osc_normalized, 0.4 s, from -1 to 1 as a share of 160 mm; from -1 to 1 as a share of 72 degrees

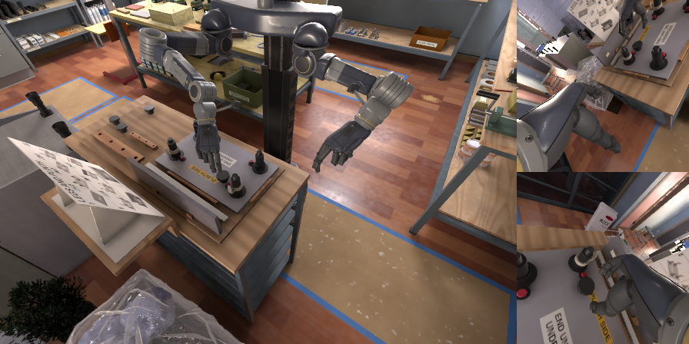R 543 68 981, 0 0 -100, 83 55 0, 59, tips 15 10 124, 24 84 125, 6 84 126, -10 40 66, -21 39 60. L 449 440 1068, 0 0 -100, -79 62 0, 96, tips 15 12 123, 23 -106 124, 6 -106 125, -10 -40 66, -22 -39 60. Base. Camera 1001 509 1605, -57 -34 -75, -48 88 -4

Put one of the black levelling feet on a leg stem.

[0.030, 0.049, -0.152, 0.002, 0.000, -0.196, -0.22, 0.000, 0.000, 0.000, 0.000, 0.000, 0.000, 0.000, 0.000, 0.000, 0.000, 0.000, 0.000, 0.000, 0.000, 0.000, 0.000, 0.000, 0.000, 0.000, 0.000, 0.000, -1.00, 0.000, 0.000, 0.000, 0.000, 0.000, 0.000, 0.000, 0.000, 0.000, 0.000, 0.000, 0.000, 0.000, 0.000, 0.000, 0.000, 0.000, 0.000]
